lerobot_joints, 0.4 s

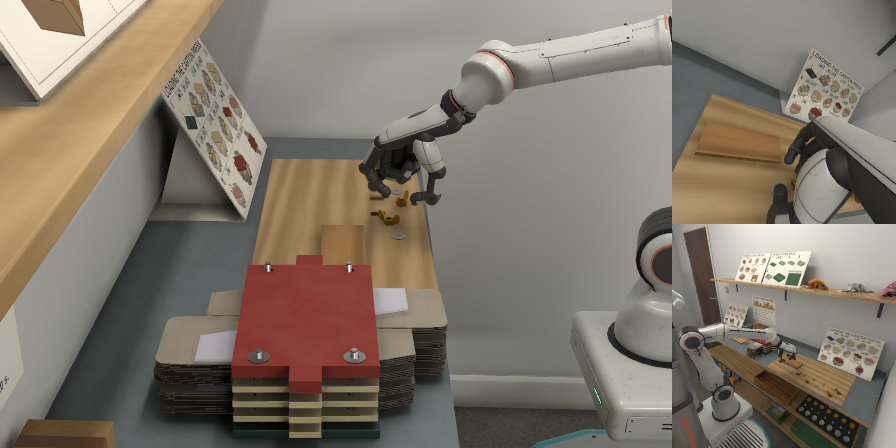R joints 19 -20 126 -20 40 5, 505 -149 96, 4 -1 -100, 88 -47 4, 21, tips 23 37 155, 24 96 156, 9 62 105, -14 57 94, -30 56 84. Torso joints 273. Base. Camera 622 1372 759, 0 -91 -42, -100 0 1
{"j1.pos": 18.6, "j2.pos": -19.6, "j3.pos": 126.0, "j4.pos": -19.8, "j5.pos": 40.4, "j6.pos": 5.1, "grip.pos": 15, "thumb_x.pos": 23.4, "thumb_y.pos": 36.7, "thumb_z.pos": 154.8, "index_x.pos": 24.2, "index_y.pos": 96.2, "index_z.pos": 156.1, "middle_x.pos": 9.2, "middle_y.pos": 61.7, "middle_z.pos": 105.2, "ring_x.pos": -14.1, "ring_y.pos": 57.0, "ring_z.pos": 93.8, "little_x.pos": -30.0, "little_y.pos": 55.6, "little_z.pos": 84.3, "t1.pos": 272.6, "forward.pos": 0.0, "left.pos": 0.0, "turn_left.pos": 0.0}

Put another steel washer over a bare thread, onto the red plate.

{"j1.pos": 25.1, "j2.pos": -15.4, "j3.pos": 131.2, "j4.pos": -12.3, "j5.pos": 28.4, "j6.pos": 0.5, "grip.pos": 15, "thumb_x.pos": 23.4, "thumb_y.pos": 36.8, "thumb_z.pos": 154.8, "index_x.pos": 24.2, "index_y.pos": 96.2, "index_z.pos": 156.1, "middle_x.pos": 9.3, "middle_y.pos": 62.0, "middle_z.pos": 104.8, "ring_x.pos": -14.3, "ring_y.pos": 57.8, "ring_z.pos": 93.0, "little_x.pos": -29.9, "little_y.pos": 56.0, "little_z.pos": 83.9, "t1.pos": 272.7, "forward.pos": -0.2, "left.pos": -0.1, "turn_left.pos": 0.0}
